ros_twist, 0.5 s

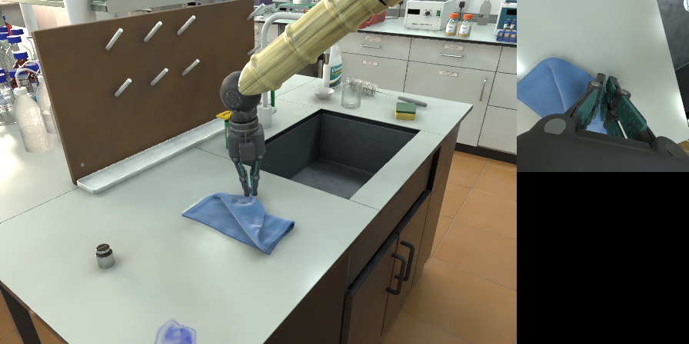R 817 -560 838, -5 -4 -100, -100 4 5, 5. Camera 898 275 1328, -11 -87 -48, -99 13 -2

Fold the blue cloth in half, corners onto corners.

twist: {linear: {x: 0.086, y: 0.025, z: 0.068}, angular: {x: -0.17, y: 0.27, z: 0.60}}
gripper: {position: 0.004}
